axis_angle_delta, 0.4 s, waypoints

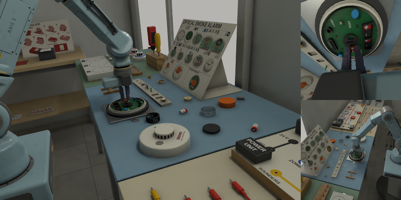R 479 140 46, 0 0 -100, -100 1 0, 9. Base. Camera 301 -716 384, 28 88 -38, 94 -33 -9

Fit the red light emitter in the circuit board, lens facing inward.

position: -0.1 -0.1 -0.4; rotation: -0.96 -0.29 -0.02 0.5; gripper: 0.6
